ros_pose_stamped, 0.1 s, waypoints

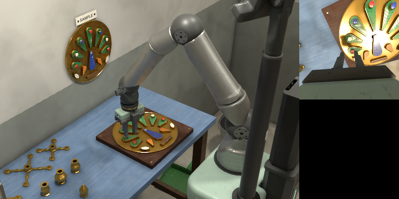R 467 84 94, 0 0 -100, -27 -96 0, 31. Camera -382 1093 1124, 50 -67 -55, -80 -60 0
pose: {position: {x: 0.4667, y: 0.0840, z: 0.0937}, orientation: {x: -0.991, y: 0.137, z: -0.001, w: 0.001}}
gripper: {position: 0.0309}

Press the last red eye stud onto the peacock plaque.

pose: {position: {x: 0.5009, y: 0.1115, z: 0.1141}, orientation: {x: -0.991, y: 0.132, z: 0.001, w: 0.001}}
gripper: {position: 0.0698}
